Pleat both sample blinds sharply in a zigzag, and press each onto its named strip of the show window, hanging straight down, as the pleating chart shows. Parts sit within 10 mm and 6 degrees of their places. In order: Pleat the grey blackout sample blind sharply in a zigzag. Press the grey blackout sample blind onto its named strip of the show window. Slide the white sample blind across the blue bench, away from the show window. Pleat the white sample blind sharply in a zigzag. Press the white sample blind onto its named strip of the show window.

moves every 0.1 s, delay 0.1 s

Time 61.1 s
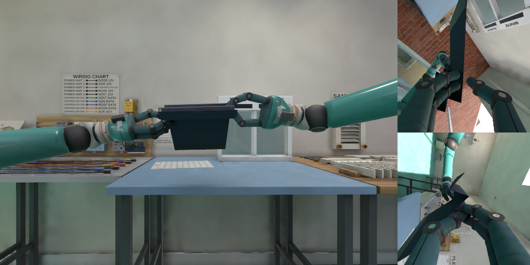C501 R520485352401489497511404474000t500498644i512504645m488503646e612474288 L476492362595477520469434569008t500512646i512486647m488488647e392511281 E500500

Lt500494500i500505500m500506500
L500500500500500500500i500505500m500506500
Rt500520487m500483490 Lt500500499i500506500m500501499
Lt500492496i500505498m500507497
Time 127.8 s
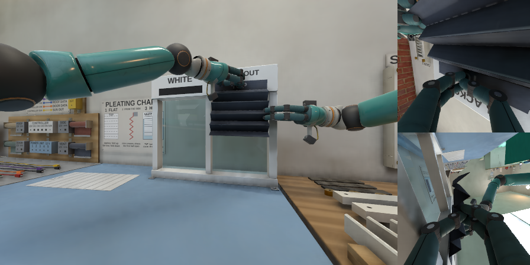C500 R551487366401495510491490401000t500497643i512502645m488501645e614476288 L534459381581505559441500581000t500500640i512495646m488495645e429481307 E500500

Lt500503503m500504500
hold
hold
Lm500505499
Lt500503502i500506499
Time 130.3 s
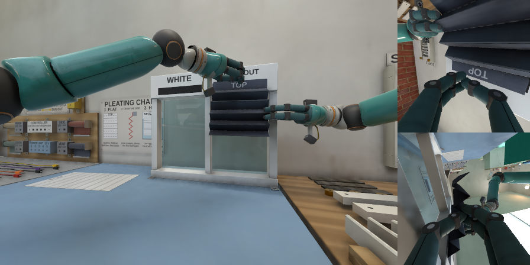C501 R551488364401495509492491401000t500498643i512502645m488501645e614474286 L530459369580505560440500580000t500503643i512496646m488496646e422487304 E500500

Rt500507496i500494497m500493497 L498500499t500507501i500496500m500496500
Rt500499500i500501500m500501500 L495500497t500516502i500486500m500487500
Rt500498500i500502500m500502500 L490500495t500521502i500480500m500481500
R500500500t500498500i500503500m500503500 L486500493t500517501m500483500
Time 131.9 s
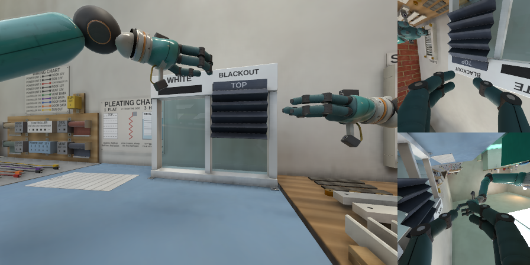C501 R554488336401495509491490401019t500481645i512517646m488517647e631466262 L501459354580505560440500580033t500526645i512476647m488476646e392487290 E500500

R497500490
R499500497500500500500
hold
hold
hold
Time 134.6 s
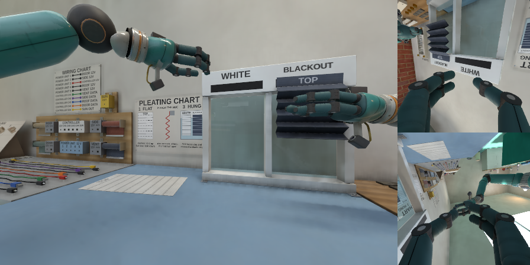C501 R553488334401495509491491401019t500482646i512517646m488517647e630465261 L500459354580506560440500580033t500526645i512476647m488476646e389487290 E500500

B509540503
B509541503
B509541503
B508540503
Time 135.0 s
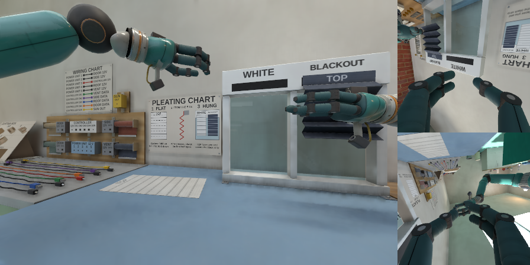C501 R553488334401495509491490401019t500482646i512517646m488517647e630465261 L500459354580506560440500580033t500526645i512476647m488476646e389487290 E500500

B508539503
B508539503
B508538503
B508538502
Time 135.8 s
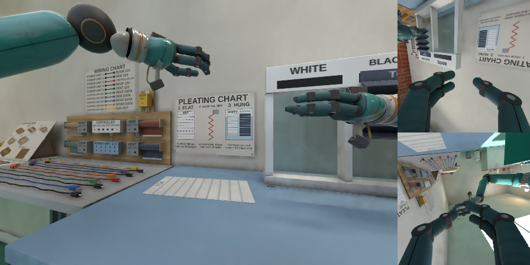C501 R553488334401495509491491401019t500482646i512517646m488517647e630465261 L500459354580505560440500580033t500526645i512476647m488476646e390487290 E500500

B507531502
B506529502
B506527502
B505525502
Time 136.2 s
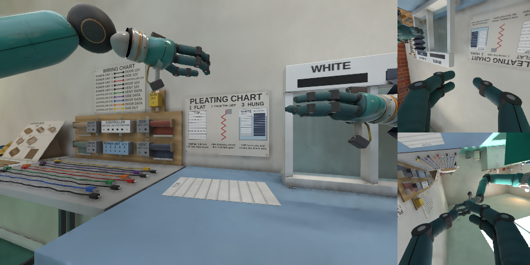C501 R553488334401495509491490401019t500482646i512517646m488517647e631465261 L500459354580506560440500580033t500526645i512476647m488476646e390487290 E500500

B505523502
B504521502
B504518502
B503516501
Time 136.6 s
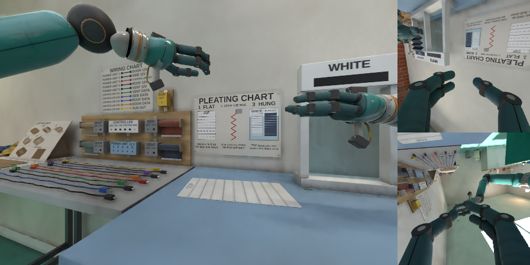C501 R553488334401495509491490401019t500482646i512517646m488517647e631465261 L500459354580505560440500580033t500526645i512476647m488476646e391487290 E500500

B503513501
B502511501
B502508501
B501505500
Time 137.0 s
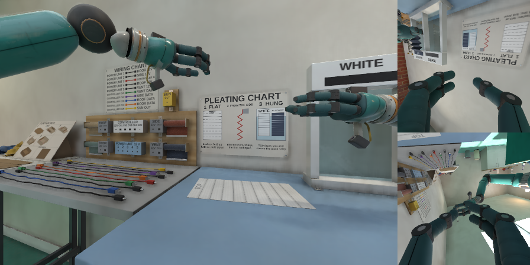C501 R553488334401495509491490401019t500482646i512517646m488517647e632465260 L500459354580505560440500580033t500526645i512476647m488476646e391487290 E500500

B501502500
hold
hold
hold
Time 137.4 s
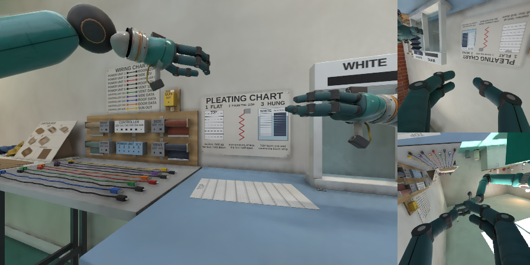C501 R553488334401495509491490401019t500482646i512517646m488517647e632465260 L500459354580506560440500580033t500526645i512476647m488476646e392487290 E500500

Rt500499500i500501500m500501500
R498501502503499499500t500491500i500509500m500510500 L498502500499499497500
R496502505506498497500t500482500i500518500m500518500 L497504500498498494500
R492504509511497493500t500476500i500524500m500525500 L493507500497497488500
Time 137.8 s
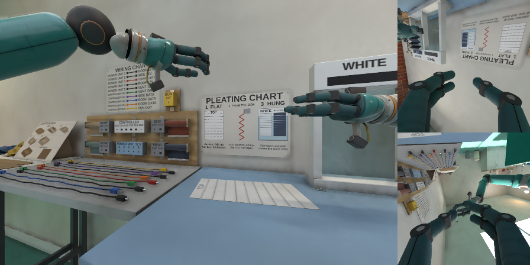C501 R552488335400497507493495400034t500474646i512524646m488525647e631466262 L500460354579503561439504579033t500526645i512476647m488476646e392490289 E500500

R489505512517496490500t500473500i500527500m500527500 L490510499495497482500
R486507515521495487500t500472500i500528500m500528500 L486514500493498477500
R486509517523494484500t500478500i500524500m500524500 L484516500493500474500
R486511517523494482500t500485499m500515499 L482518500492504473500
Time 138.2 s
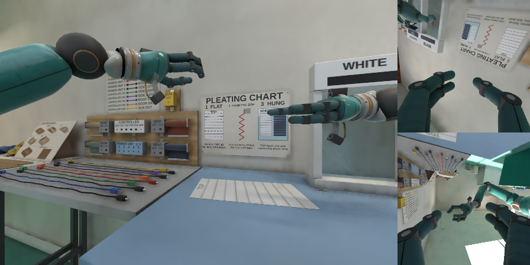C501 R547492340401514501503525403098t500442646i512557647m488557648e627467270 L494465353576484563443530576033t500526645i512476647m488476646e395512283 E500500

R487512516522493482500 L483519500491508475500
R487512516521493480500 L484518500489513478500
R488514516519493479500 L485517500487517481500
R490515515518493478500e484486517 L484516502485519485500e461434500
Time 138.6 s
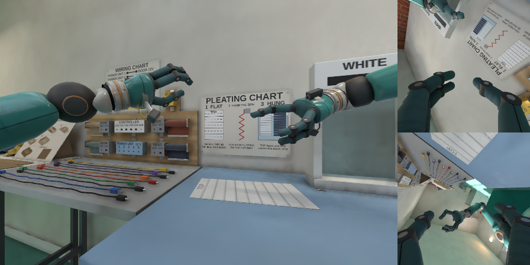C501 R542498347409542499524550417111t500435645i512563647m488564647e621465278 L487472353578468554471558576033t500526645i512476647m488476646e387512275 E500500

R491517515517492477500 L483515502483520489500
R491517515515491476500 L484512501482520493500
R492519514513491475500 L485511501481520496500
R493521514512491474500 L488511501479520499500
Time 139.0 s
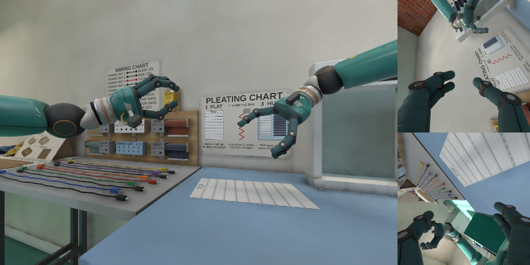C501 R539506354429570501553554435112t500435645i512564647m488564647e612459285 L480478353587470538500578562033t500526645i512476647m488476646e379485277 E500500

R494523515510489474500 L489510500478520502500
R495524515508488474500 L490509500477519503500
R495525514507487474500 L491509501476518504500
R495526514505486474500e459493523 L492508501476516506500
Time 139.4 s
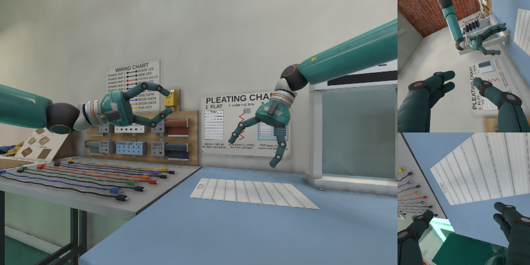C501 R538517360461592502581536454112t500435645i512564647m488564647e599456295 L476482353597483520510595531033t500526645i512476647m488476646e381473280 E500500

R496527514503485475500e454496522 L493506501477515507500
R496526513502485478500e456503519 L494505501478513507500
R497523511501487481500 L495505501481510507500
R499516508501490487500 L497501501487507505500
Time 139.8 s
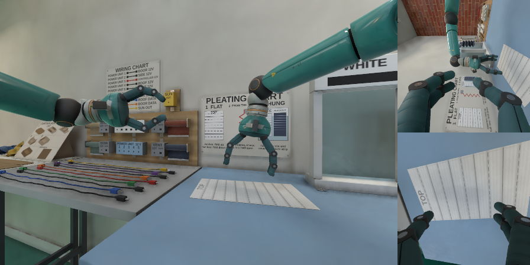C501 R537528366493600500596507474112t500435645i512564647m488564647e580457303 L473485353600497504503600499033t500526645i512476647m488476646e386467285 E500500

R500511504500494492500 L498502500492505503500
R500504502 L500500500496502502500
R499501501
R500500500500500500500 L500500500
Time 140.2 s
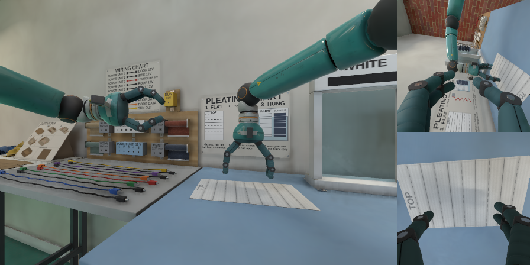C501 R537530368500600500598500480112t500435645i512564647m488564647e576459304 L472486353600501500499600491033t500526645i512476647m488476646e387466286 E500500

hold
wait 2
R497508502
R493517504500499500500
R491523506
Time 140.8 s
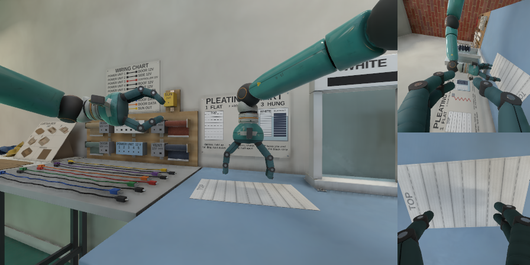C501 R536533368500600500598500480112t500435645i512564647m488564647e574461305 L472486353600501500500600491033t500526645i512476647m488476646e387466286 E500500

R492523506
R495519503
R499514501
R500509500
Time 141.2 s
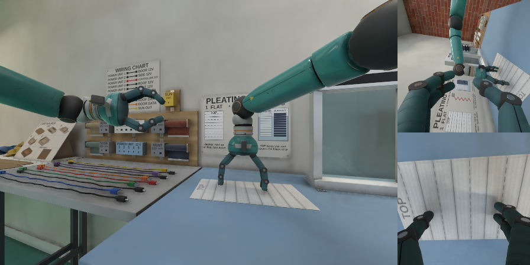C501 R534541370500600500598500481112t500435645i512564647m488564647e570467307 L472486353600501500500600491033t500526645i512476647m488476646e387466286 E500500

R500507500
R500506500
R501506500
hold
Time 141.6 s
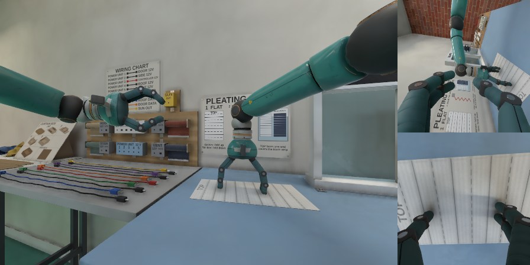C501 R533543370501600500598499481113t500435645i512565646m488565646e569467307 L472486353600500500500600491033t500526645i512476647m488476646e387466286 E500500

hold
R501505500500500501500m500499501
R501505499500500500500
R501505496500502500500i500498501
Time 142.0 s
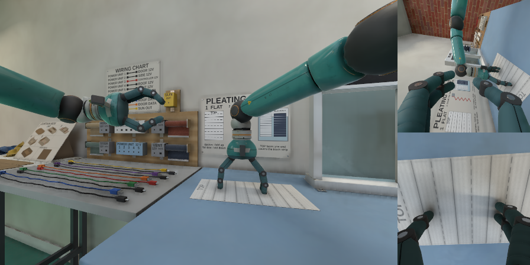C501 R533543370502600500598498481113t500435645i512565646m488565646e569467307 L472486353600500500500600491033t500526645i512476647m488476646e387466286 E500500

R501505491500505501500m500499501
R500504483499510502500m500498501
R499504475499516502500
R499504468499520501500
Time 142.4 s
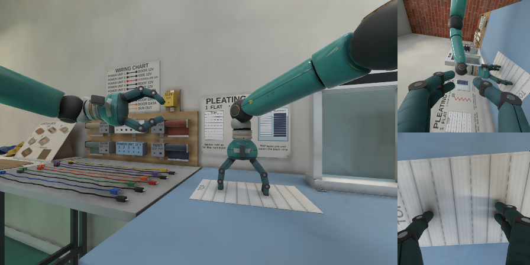C501 R533543365503600500596498471114t500434645i512565646m488566647e574463306 L472486353600500500500600491033t500526645i512476647m488476646e387466286 E500500

R499504463499523501500m500497501
R499503462499524502500i500498501m500496501e522482491
R498503462499524502500t500501501e518481491
R498504462499524501500
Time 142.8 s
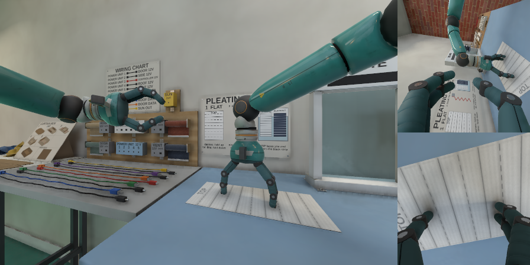C501 R533543351502600500581498442113t500434645i512565647m488565647e582455302 L472486353600500500500600491033t500526645i512476647m488476646e387466286 E500500

R498504462499524501500i500497500m500497500
R499504462499524502500t500501500
R499504462499524501500i500498500
R499503462499524501500t500502500
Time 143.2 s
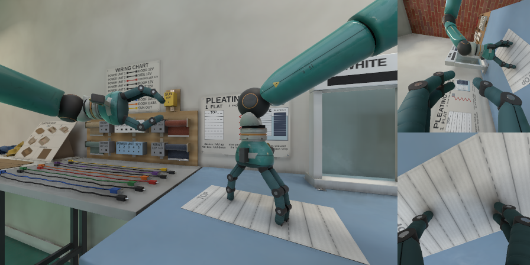C501 R532543336501600499557498418111t500434646i512562646m488562647e587449299 L472485353600500500500600491033t500526645i512476647m488476646e387466286 E500500

R499503462500524501500
R499503461500525501500i500500501m500501500
R499504462499524501500i500501500e503486493
R499504465499522501500e502488494
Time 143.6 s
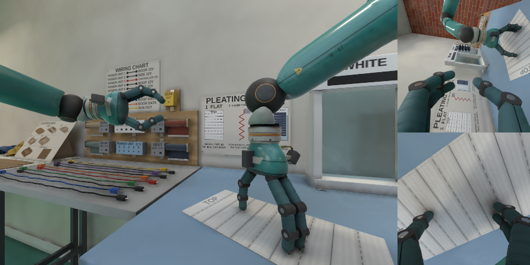C501 R532543320501600499526499403110t500435645i512562647m488562647e589443295 L472485353600500500500600491033t500526645i512476647m488476646e387466286 E500500

R500504470499519500500t500501500i500502500m500501500
R501503478499514500500m500501500
R500503486500508500500m500501500
R500503492500504500500t500503501i500501501
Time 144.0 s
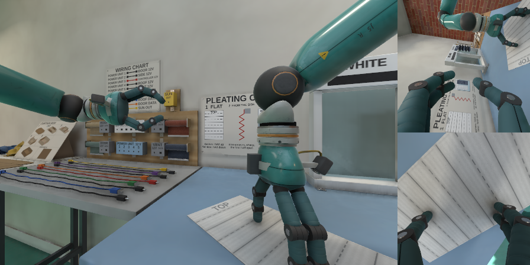C501 R532543310500600499502499400114t500433645i512564646m488563647e590440294 L472485353600500500500600491033t500526645i512476647m488476646e387466286 E500500

Rt500503501
Rt500503501
Rt500504501
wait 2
R501501500495501500500t500504502
